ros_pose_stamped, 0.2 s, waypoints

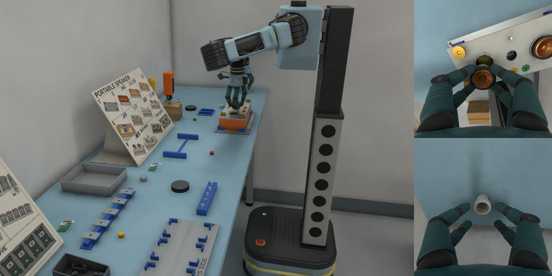R 326 -558 39, 0 -14 -99, 100 8 -1, 42, tips 19 -29 131, 19 29 131, -19 29 131, -19 -29 131. L 284 43 114, 0 0 -100, -31 -95 0, 23, tips 19 19 130, 19 -20 130, -19 -21 130, -19 20 130. Base. Camera 64 1582 597, 21 -90 -39, -98 -22 -1
right_pose: {position: {x: 0.3264, y: -0.5579, z: 0.0394}, orientation: {x: 0.676, y: 0.734, z: -0.050, w: 0.049}}
right_gripper: {position: 0.0417}
right_thumb: {thumb_x: 0.0185, thumb_y: -0.0287, thumb_z: 0.1313}
right_index: {index_x: 0.0186, index_y: 0.0291, index_z: 0.1314}
right_middle: {middle_x: -0.0186, middle_y: 0.0288, middle_z: 0.1311}
right_ring: {ring_x: -0.0186, ring_y: -0.0292, ring_z: 0.1311}
left_pose: {position: {x: 0.2843, y: 0.0426, z: 0.1143}, orientation: {x: 0.988, y: -0.154, z: 0.000, w: 0.000}}
left_gripper: {position: 0.0233}
left_thumb: {thumb_x: 0.0193, thumb_y: 0.0192, thumb_z: 0.1299}
left_index: {index_x: 0.0186, index_y: -0.0203, index_z: 0.1304}
left_middle: {middle_x: -0.0186, middle_y: -0.0206, middle_z: 0.1303}
left_ring: {ring_x: -0.0186, ring_y: 0.0204, ring_z: 0.1305}
base: {forward: 0.0000, left: 0.0000, turn_left: 0.000}

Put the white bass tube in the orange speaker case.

right_pose: {position: {x: 0.3262, y: -0.5570, z: 0.0395}, orientation: {x: 0.676, y: 0.733, z: -0.050, w: 0.049}}
right_gripper: {position: 0.0317}
right_thumb: {thumb_x: 0.0185, thumb_y: -0.0237, thumb_z: 0.1313}
right_index: {index_x: 0.0186, index_y: 0.0231, index_z: 0.1314}
right_middle: {middle_x: -0.0186, middle_y: 0.0238, middle_z: 0.1311}
right_ring: {ring_x: -0.0186, ring_y: -0.0242, ring_z: 0.1311}
left_pose: {position: {x: 0.2845, y: 0.0429, z: 0.1149}, orientation: {x: 0.988, y: -0.154, z: 0.000, w: 0.000}}
left_gripper: {position: 0.0083}
left_thumb: {thumb_x: 0.0183, thumb_y: 0.0061, thumb_z: 0.1256}
left_index: {index_x: 0.0216, index_y: 0.0037, index_z: 0.1204}
left_middle: {middle_x: -0.0156, middle_y: 0.0034, middle_z: 0.1203}
left_ring: {ring_x: -0.0156, ring_y: -0.0036, ring_z: 0.1204}
base: {forward: 0.0000, left: 0.0001, turn_left: 0.000}
